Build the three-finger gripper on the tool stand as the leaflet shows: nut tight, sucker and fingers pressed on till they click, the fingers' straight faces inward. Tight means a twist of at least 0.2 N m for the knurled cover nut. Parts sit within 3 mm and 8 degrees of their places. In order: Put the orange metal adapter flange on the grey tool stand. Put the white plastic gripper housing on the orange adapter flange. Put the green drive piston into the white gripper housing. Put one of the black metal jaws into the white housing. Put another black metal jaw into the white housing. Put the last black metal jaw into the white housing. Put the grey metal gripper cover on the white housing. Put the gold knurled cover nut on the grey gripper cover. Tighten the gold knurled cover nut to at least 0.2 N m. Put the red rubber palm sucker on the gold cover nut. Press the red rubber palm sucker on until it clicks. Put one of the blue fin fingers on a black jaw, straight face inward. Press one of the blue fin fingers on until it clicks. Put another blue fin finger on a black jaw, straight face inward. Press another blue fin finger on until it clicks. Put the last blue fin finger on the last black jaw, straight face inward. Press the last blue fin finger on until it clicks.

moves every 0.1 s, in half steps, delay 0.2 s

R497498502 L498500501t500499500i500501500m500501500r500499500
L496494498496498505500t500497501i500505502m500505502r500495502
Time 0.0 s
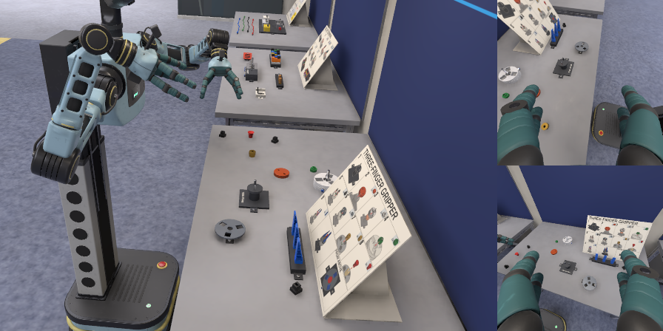C530 R467592510583549528531503405112t519434631i519566631m481566631r481434631e396634476 L485639616512568428402498482112t519566631i519434631m481434631r481566631e442639713

L492484491487494513500t500491503i500514504m500514504r500486504
R498500501 L488468484473490524500t500496501i500506502m500506502r500494502
L482454476459484537500t500492502i500513503m500513503r500487503
L483430473445478556500t500504498i500495498m500495498r500505498
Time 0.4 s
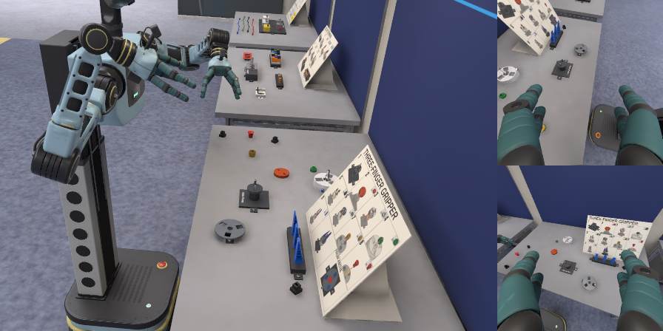C530 R467592510583549528531503405112t519434631i519566631m481566631r481434631e396634476 L484637615511566425402493480104t519561633i519441633m481441633r481559633e443639712

L483408473433474575500t500498500i500504500m500504500r500496500
L490388480424474590500t500504498i500493497m500493497r500507497
L497376492418474599500t500503499i500494498m500494498r500506498
L511372510416476604500
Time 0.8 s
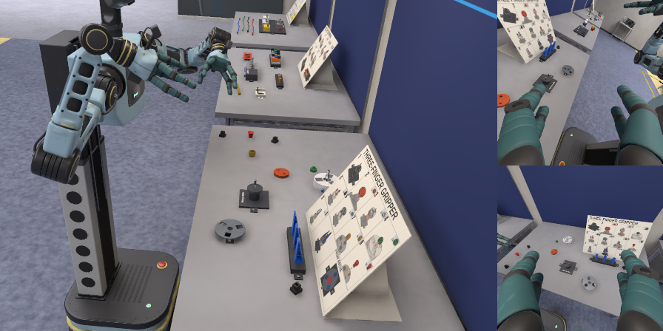C530 R467592509583549528531503405112t519434631i519566631m481566631r481434631e396634476 L481625610503541409414455476100t519560632i519444634m481444634r481556634e441642712

L524374527417480608500
R497498502 L539380547417486608500i500498499m500498499r500502499
L550388561416490611500
L562398577415494610500
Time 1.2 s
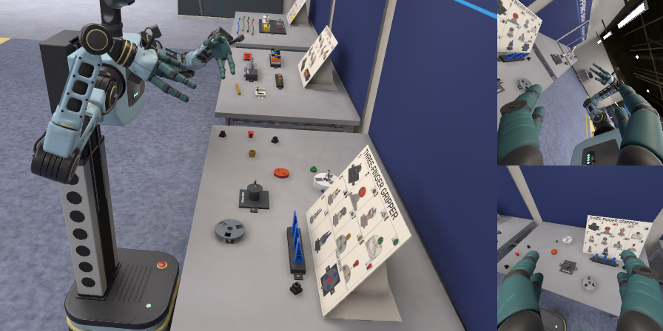C530 R467592509583549528531503405112t519434631i519566631m481566631r481434631e396634476 L484603611505497400459409501110t519563631i519438632m481437632r481563632e437647712

L569412589415496610500
L577428601414500608500
L582444609413504606500
L586464619410506606500
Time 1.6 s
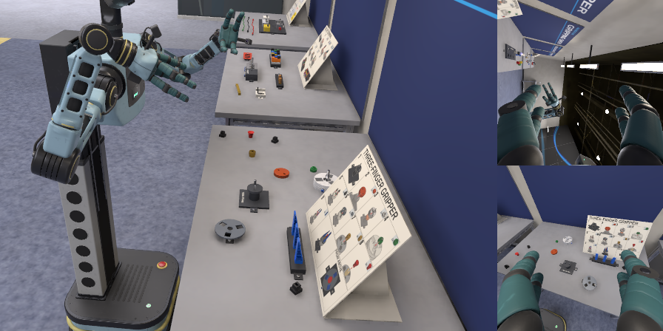C530 R467592510583549528531503405112t519434631i519566631m481566631r481434631e396634476 L495585624524459412519413545111t519563631i519437631m481437631r481563631e433651711

L589482624408508602500
L586502626406508599500
L584520627407510596500
L577540624405510593500
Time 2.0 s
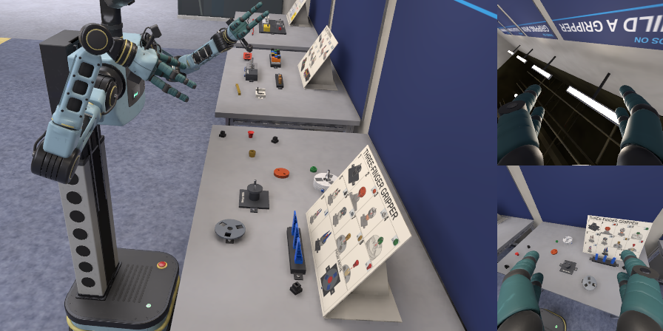C530 R467592510583549528531503405112t519434631i519566631m481566631r481434631e396634476 L510579645552443436559471575111t519563631i519437631m481437631r481563631e428652713

L572558623403510591500
L563574616400508589500
L555588612399506587500
L543602603396504586500
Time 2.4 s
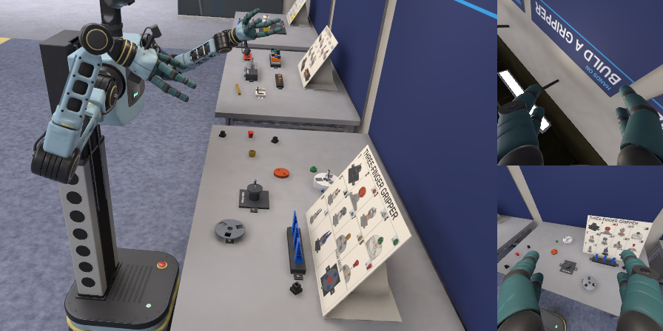C530 R467592510583549528531503405112t519434631i519566631m481566631r481434631e396634476 L524586666578451462560545566111t519563631i519437631m481437631r481563631e422651716

L533614595395502585500
L517624584393498586500
L505632572392496584500
L488638560393492586500
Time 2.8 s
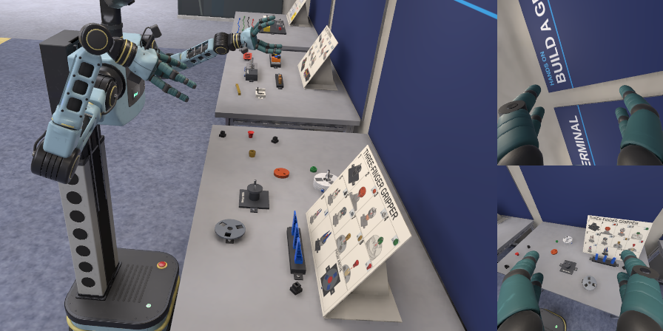C530 R467592510583549528531503405112t519434631i519566631m481566631r481434631e396634476 L532604684596478482525595519111t519563631i519437631m481437631r481563631e416651717

L473638547393490586500
L457634534395486585500
L442630520398484585500
L432616507405482583500
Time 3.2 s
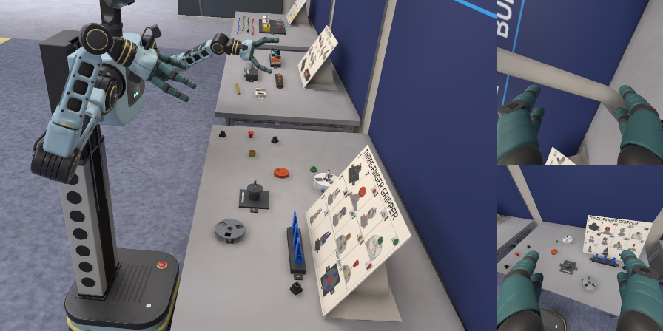C530 R467592510583549528531503405112t519434631i519566631m481566631r481434631e396634476 L530628694598518487478588458111t519563631i519437631m481437631r481563631e412654716

L425600500415482579500
L429576495429484568500
L438556491445488556500e486500500
L450538491460490542500
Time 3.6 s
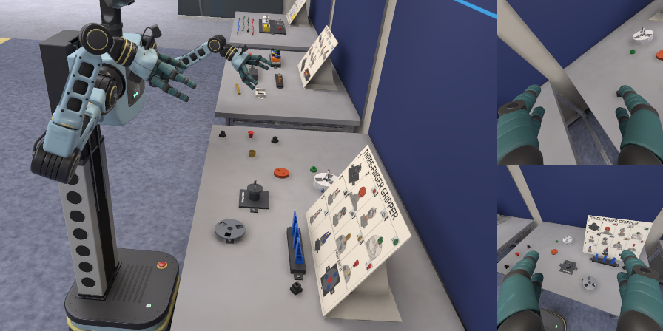C530 R467592510583549528531503405112t519434631i519566631m481566631r481434631e396634476 L519648695583551477455536418111t519563631i519437631m481437631r481563631e408658713

L461526491472494531500
L474516495483496522500
L485508498491498513500
hold
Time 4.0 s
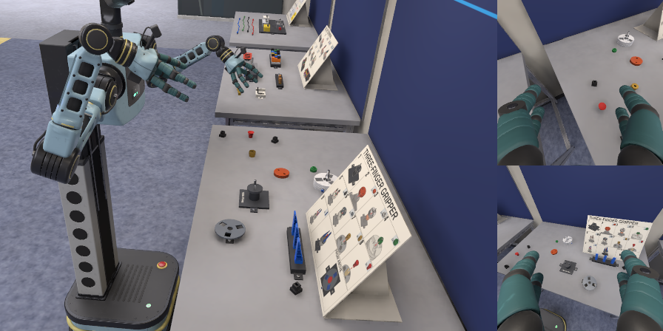C530 R467592510583549528531503405112t519434631i519566631m481566631r481434631e396634476 L510655693571563467455504411111t519563631i519437631m481437631r481563631e406659712

hold
hold
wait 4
R501496509509498499500t500507500i500493500m500493500r500507500
R504492521520496497500t500512500i500488500m500488500r500512500
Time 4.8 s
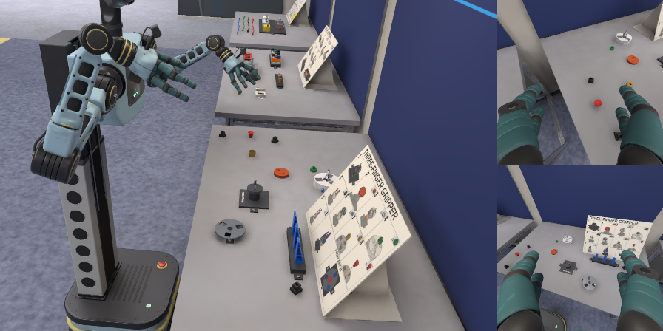C530 R467592510583549528531503405112t519434631i519566631m481566631r481434631e396634476 L509656693568565466455500411111t519563631i519437631m481437631r481563631e405659713

R507486534534492498500t500512500
R509482544546488497500t500511499i500489499m500489499r500511499
R509472556561484500500t500509500i500490500m500490500r500510500
R508462566575480500500i500490501m500490501r500510501
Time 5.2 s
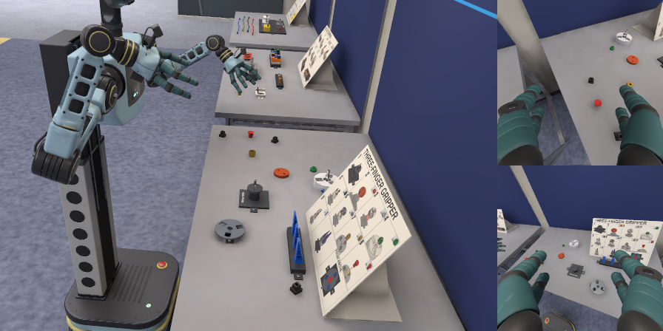C530 R468590514582544536533515407093t519446631i519555631m481555631r481445631e396635476 L509656693568564466455500411111t519563631i519437631m481437631r481563631e405659713

R506452570588476504500i500496500m500496500r500504500
R501444566594474507500t500508500i500489500m500489500r500511500
R496438557595470512500t500517499i500476498m500476498r500524498e501524509
R492434547595470516500t500504500i500495500m500495500r500505500
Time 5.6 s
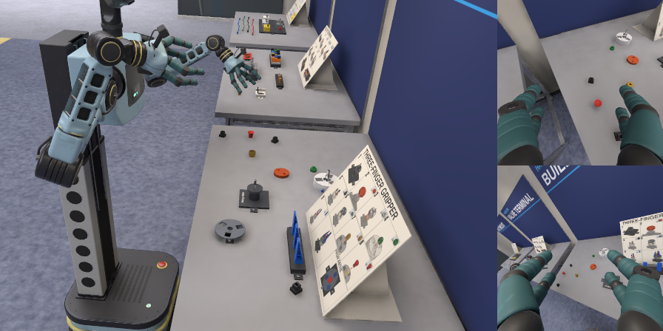C530 R470584525576524560542552426077t519453631i519546632m481546632r481454632e397638477 L509656693568565466455500411111t519563631i519437631m481437631r481563631e405659713

R492432536594468519500t500494500i500507500m500507500r500493500
R490432525594466522500i500514500m500514500r500486500
R490432514593464524500
R490434504590462527500 L497498499
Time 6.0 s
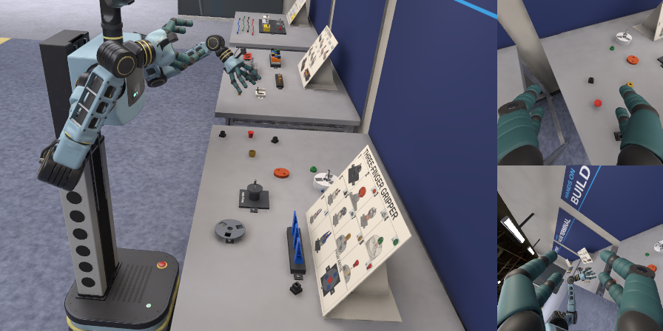C530 R469572533563493577544586472065t519458631i519539632m481539632r481461632e397641478 L509656693568565466455500411111t519563631i519437631m481437631r481563631e405659713

R493436493589460529500
R496438486587458530500
R501442476586458531500
R505446471584456532500
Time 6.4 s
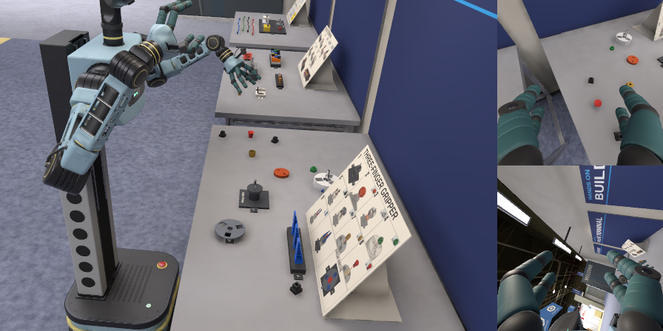C530 R468560534550461578528592528076t519454631i519546631m481546631r481454631e399644480 L509656693568565466455500411111t519563631i519437631m481437631r481563631e405659713

R511454465582454534500
R517460459581452535500
R524468455581450535500
R530476453579450536500
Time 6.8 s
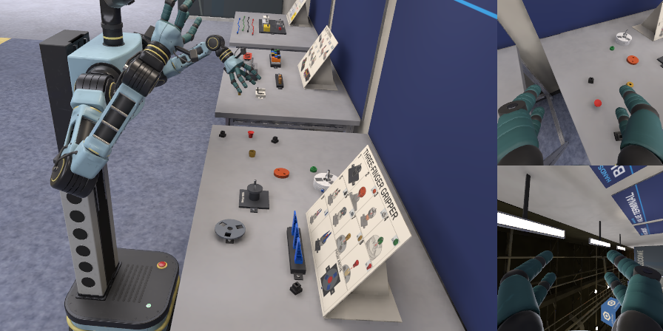C530 R469551529541435564498570572076t519454631i519546631m481546631r481454631e403648481 L509656693568564466455500411111t519563631i519437631m481437631r481563631e405659713

R537484453577450537500
R542492455577448537500
R549502458575448538500
R555510459575446538500
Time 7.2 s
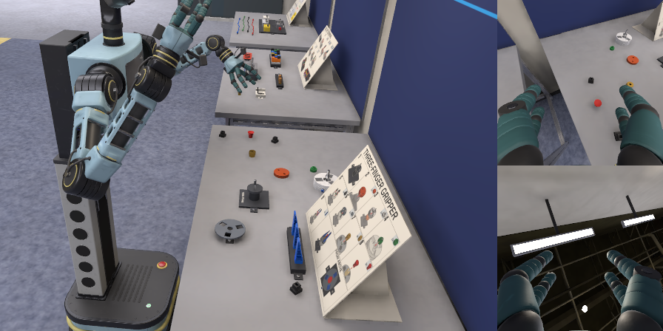C530 R475546520541419542463528589076t519454631i519546631m481546631r481454631e409652484 L509656693568565466455500411111t519563631i519437631m481437631r481563631e405659713

R560518465575446538500
R565526469575446538500
R570536480574448539500
R574544487572448540500
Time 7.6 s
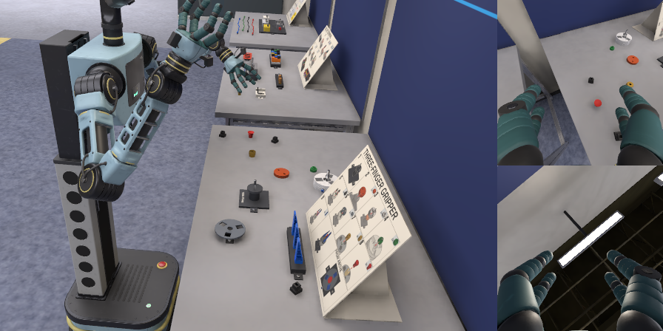C530 R485548513550416520436479573076t519454631i519546631m481546631r481454631e416657490 L509656693568565466455500411111t519563631i519437631m481437631r481563631e405659713

R576552497572448540500
R577560506573446542500e556534571
R577568518572448544500e554532579
R577576530571448545500e551528581
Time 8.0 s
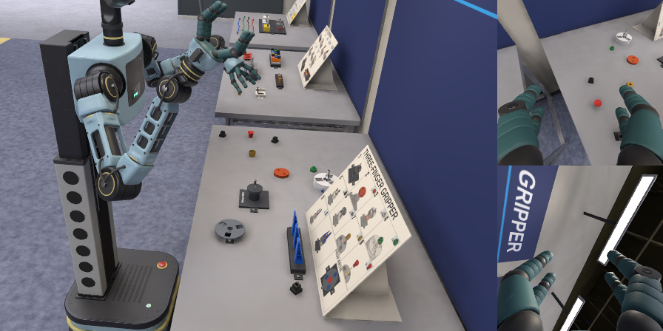C530 R499556510565424503428439533076t519454631i519546631m481546631r481454631e424663498 L509656693568565466455500411111t519563631i519437631m481437631r481563631e405659713

R574582543570450548500
R571588553571452550500
R565592566569454554500
R557596580567454555500
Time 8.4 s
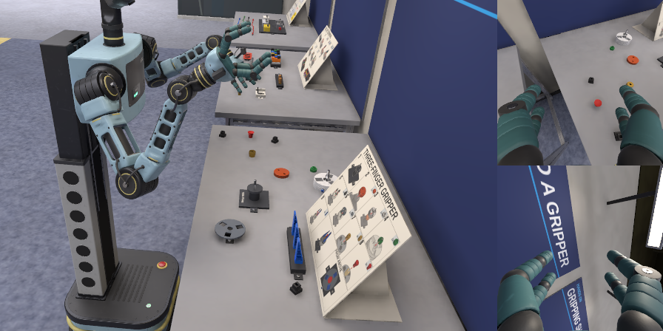C530 R513570516583445498445418482076t519454631i519546631m481546631r481454631e433668512 L509656693568565466455500410111t519563631i519437631m481437631r481563631e405659713

R546600589564456557500
R536602595560460559500
R523602601555464562500
R512600606551466563500
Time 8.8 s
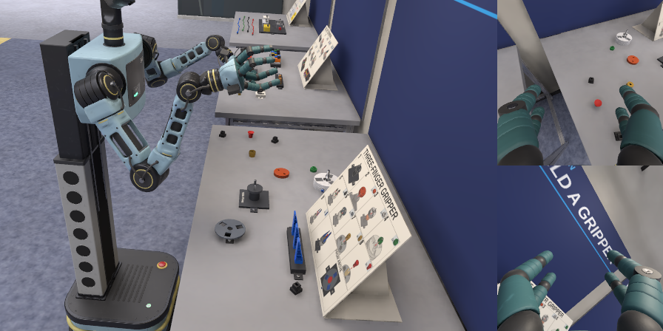C530 R523587530596474505482422440076t519454631i519546631m481546631r481454631e438671528 L509656693568565466455500411111t519563631i519437631m481437631r481563631e405659713

R500598609546470563500
R488598609542472563500
R473596609536476565500
R462594606532478567500e498496550
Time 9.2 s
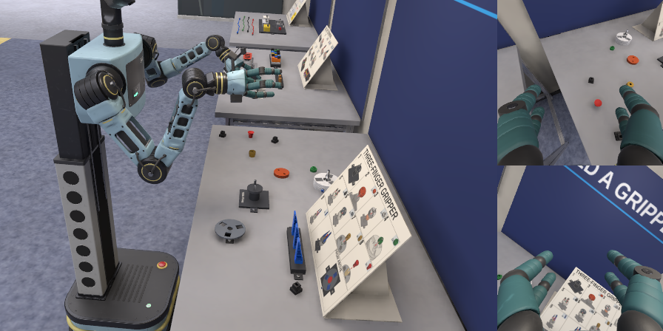C530 R525605548598505521520444420076t519454631i519546631m481546631r481454631e440672541 L509656693568565466455500411111t519563631i519437631m481437631r481563631e405659713

R450590602527480566500e500496523
R443586594521482564500e500496512
R439578583515484561500e504498495
R439568569509488556500e504496500
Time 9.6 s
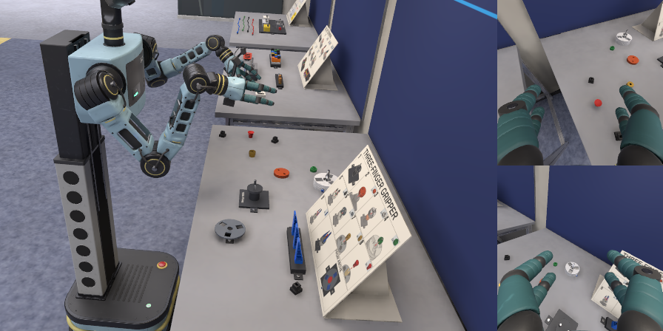C530 R519622567586535536546473416076t519454631i519546631m481546631r481454631e439672550 L509656693568564466455500411111t519563631i519437631m481437631r481563631e405659713

R447554552504490545500e506496491
R457540536502494534500e508496486
R465530527500494526500e507496489
R471524518499496522500
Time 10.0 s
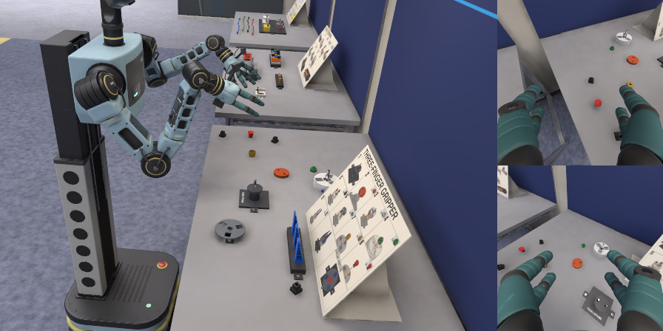C530 R509634579570556544557493418076t519454631i519546631m481546631r481454631e439672549 L509656693568564466455500411111t519563631i519437631m481437631r481563631e405659713

R481514512
R489506505
hold
R496500498501500502500
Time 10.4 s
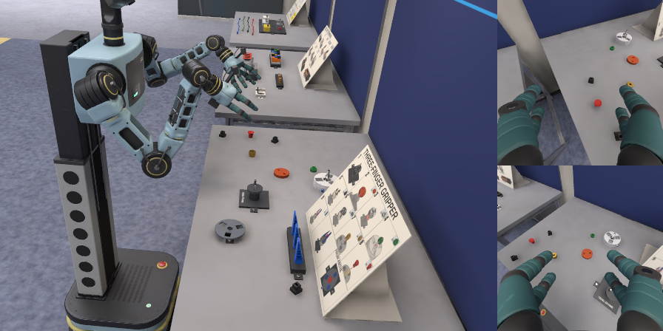C530 R504638583563564545559499419076t519454631i519546631m481546631r481454631e439672548 L509656693568564466455500411111t519563631i519437631m481437631r481563631e405659713

hold
hold
R499498498e507498477
Re514494439
